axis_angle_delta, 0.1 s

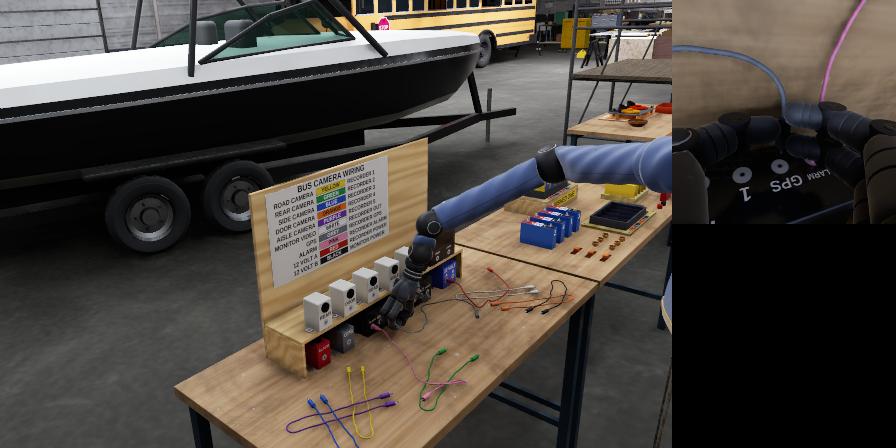R 839 -484 33, 31 22 -92, 42 84 34, 3, tips 0 -15 159, 15 9 159, -15 13 161. Base. Camera 553 1134 1012, 26 -90 -35, -97 -26 -5

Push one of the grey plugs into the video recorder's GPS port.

position: 0.6 -0.2 0.2; rotation: -0.65 -0.43 0.62 0.1; gripper: 0.0; thumb: 0.0 1.4 -0.9; index: 0.0 -0.9 -0.5; middle: 0.0 -1.3 -0.7
base: 0.0 0.0 0.0
